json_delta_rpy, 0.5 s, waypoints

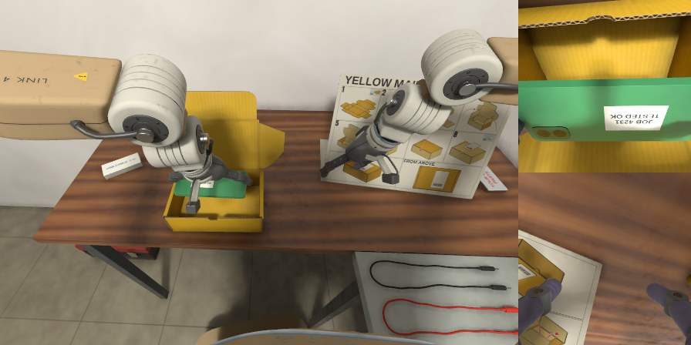R 424 -293 976, 31 10 -94, -13 99 6, 80, tips 0 -49 146, 0 48 146. L 441 22 985, 41 -11 -91, 24 97 -1, 126, tips 0 92 134, 0 -81 143. Base. Camera 98 -20 1407, 63 -12 -77, -19 -98 0

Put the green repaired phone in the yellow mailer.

{"right": {"position": {"x": -3.0, "y": 2.7, "z": 2.2}, "rotation": {"roll": -0.1, "pitch": -0.2, "yaw": 0.0}, "thumb": {"thumb_x": 0.0, "thumb_y": -0.2, "thumb_z": 0.0}, "index": {"index_x": 0.0, "index_y": 0.4, "index_z": 0.0}}, "left": {"position": {"x": -3.4, "y": 2.6, "z": 1.8}, "rotation": {"roll": -0.1, "pitch": -0.1, "yaw": 0.0}, "thumb": {"thumb_x": 0.0, "thumb_y": -17.2, "thumb_z": 8.4}, "index": {"index_x": 0.0, "index_y": 24.0, "index_z": 8.0}}, "base": {"forward": 16.5, "left": -18.5, "turn_left": 1.9}}
